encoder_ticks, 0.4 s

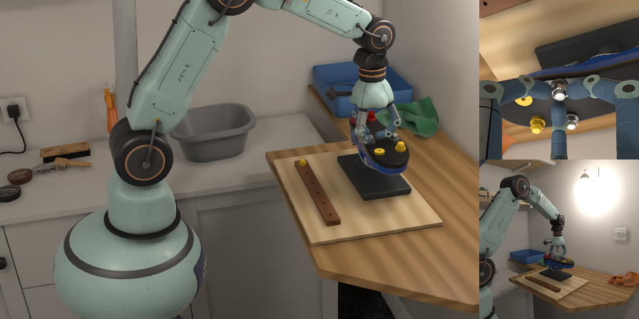R joints -15 21 93 -2 59 -35, 490 132 1053, 1 0 -100, 63 78 0, 19, tips 0 -18 132, 15 9 132, -15 9 132. Torso joints 291. Base. Camera 184 -1139 1690, 0 89 -46, 100 -4 -7
1874,2292,3106,2021,2714,1653,19,0,-18,132,15,9,132,-15,9,132,291,0,0,2048

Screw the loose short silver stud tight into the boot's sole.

1874,2293,3105,2023,2717,1043,19,0,-18,132,16,9,132,-15,9,132,291,0,0,2048
